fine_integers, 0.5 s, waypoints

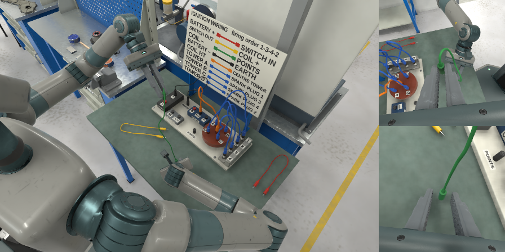R 458 -105 35, 53 34 -78, 75 -62 23, 35. L 514 -24 404, -25 -66 -71, -94 34 1, 12. Base. Camera 31 -410 1005, 53 30 -80, 49 -87 1
45780,-10510,3536,-25765,-13345,-10178,3509,51368,-2380,40378,14006,-19905,5627,1152,0,0,0

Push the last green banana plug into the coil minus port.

46034,-10236,3460,-25768,-13340,-10181,9,51372,-2387,40377,13999,-19896,5637,0,4,-17,-3
